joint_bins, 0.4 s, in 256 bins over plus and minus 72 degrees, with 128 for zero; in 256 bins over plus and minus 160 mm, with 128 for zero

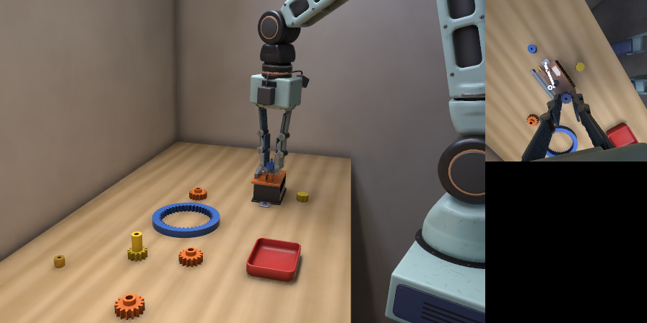R joints 0 10 -6 112 1 58 -98, 437 -40 104, 0 -1 -100, -100 -3 0, 23. Torso joints 275. Base. Camera -37 765 397, 54 -78 -31, -82 -58 3

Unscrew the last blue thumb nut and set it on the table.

135 128 136 128 126 128 51 0 128 128 128 128
